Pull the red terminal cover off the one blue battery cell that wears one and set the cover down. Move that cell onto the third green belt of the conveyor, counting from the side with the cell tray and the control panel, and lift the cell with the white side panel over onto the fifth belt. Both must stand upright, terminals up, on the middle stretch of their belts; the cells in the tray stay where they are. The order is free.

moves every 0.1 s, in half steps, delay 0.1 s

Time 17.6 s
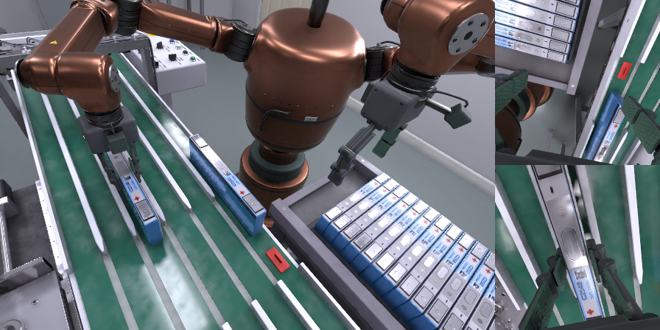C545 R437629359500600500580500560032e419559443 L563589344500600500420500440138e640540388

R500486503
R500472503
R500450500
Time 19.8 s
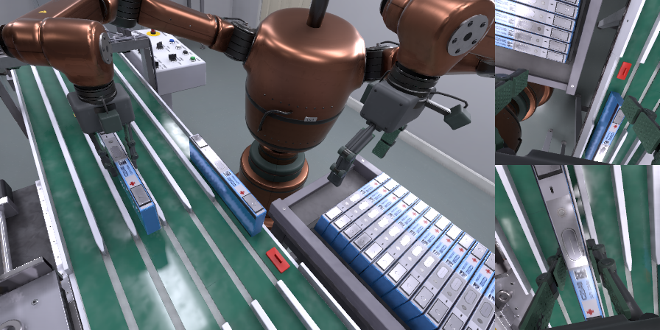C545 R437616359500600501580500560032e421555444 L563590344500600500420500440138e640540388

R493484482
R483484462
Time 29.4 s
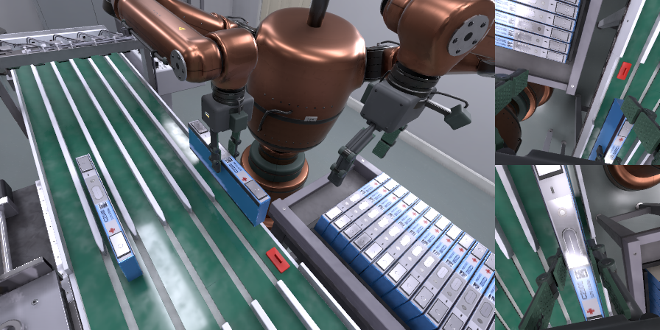C545 R496616368500600500580500560032e434548429 L563590344500600500420500440138e640540388

R490486477
R476486449e512504484
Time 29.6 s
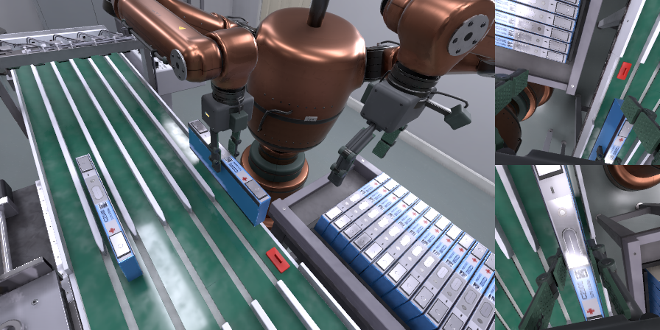C545 R496616368500600500580500560032e434548429 L563589344500600500420500440138e640540388

R464486425e519508474
R450486400e526512465
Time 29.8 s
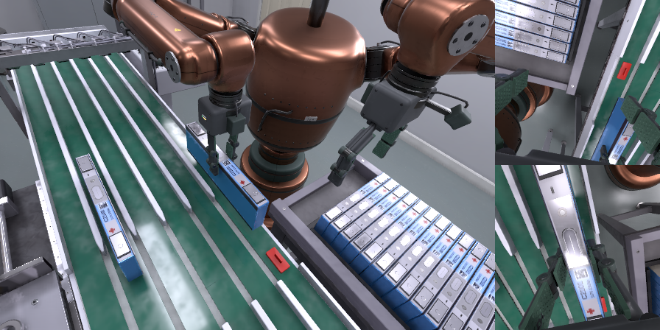C545 R494616364500600501580499560032e434549428 L563590344500600500420500440138e640540388

R440486380e536514455
R434488368e545518446
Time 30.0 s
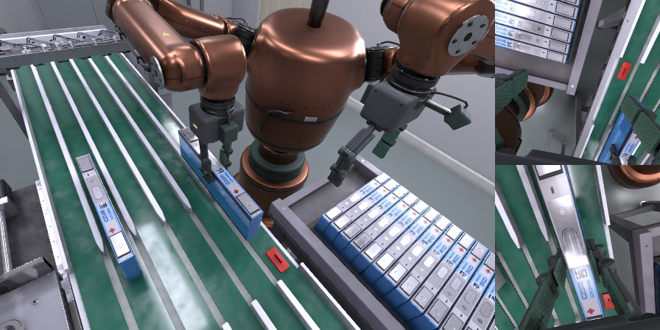C545 R490616356500600501580499560032e436550425 L563590344500600500420500440138e640540388

R437492365e554526438
R459510372e563532432
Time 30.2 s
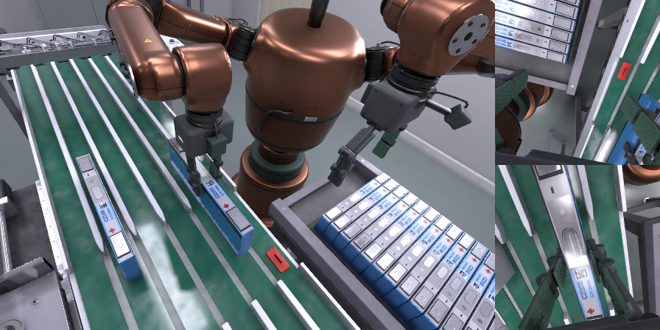C545 R485616346500600502580499560032e439551421 L563589344500600500420500440138e640540388

R486528385e567536430
R507546418e555540446
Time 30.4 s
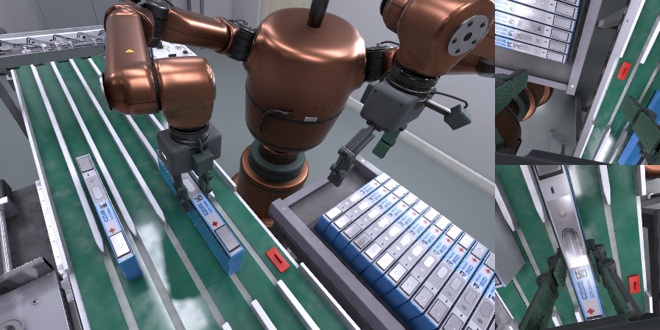C545 R481617336501600502580498560032e444554416 L563590344500600500420500440138e640540388

R516550449e536536462
R512542477e517522480
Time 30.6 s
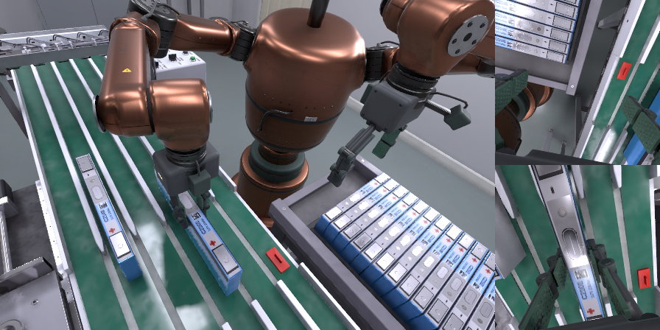C545 R482622329501600501580499560032e449557411 L563590344500600500420500440138e640540388

R506538492497500500516e504516491
R504522501e501502498
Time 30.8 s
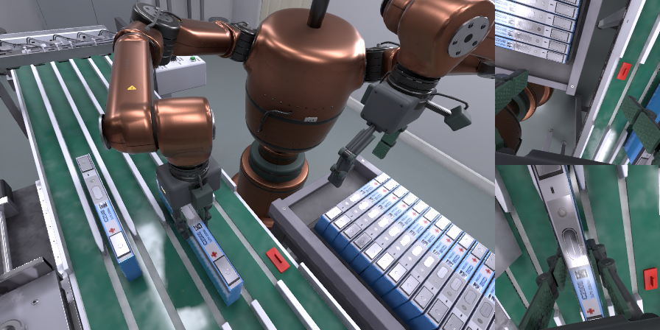C545 R483627327500600501580499560032e450560409 L563590344500600500420500440138e640540388

R503510502e502498497
Re500506497
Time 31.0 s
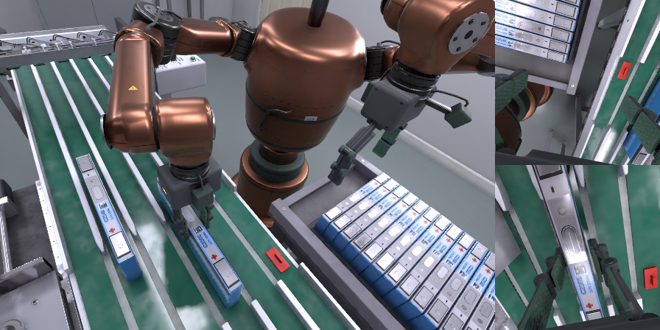C545 R483626327501600499580500560040e451560408 L563589345500600500420500440138e640540388

hold
hold
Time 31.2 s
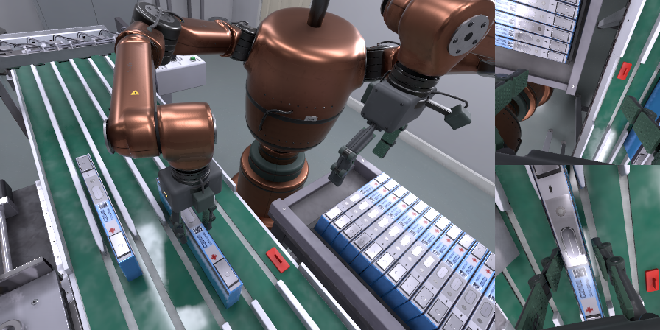C545 R483628327500600500580500560048e451560408 L563590344500600500420500440138e640540388

hold
hold
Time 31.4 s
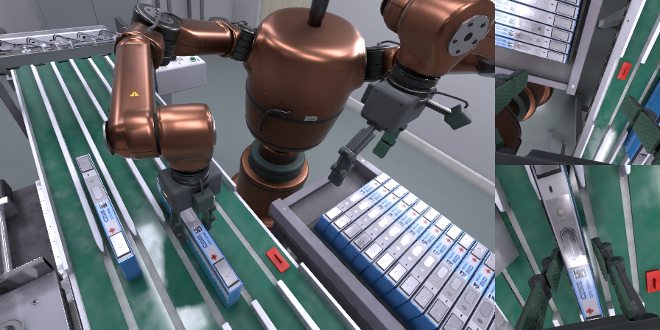C545 R483628327500600500580500560048e451561408 L563589344500600500420500440138e640540388

hold
hold
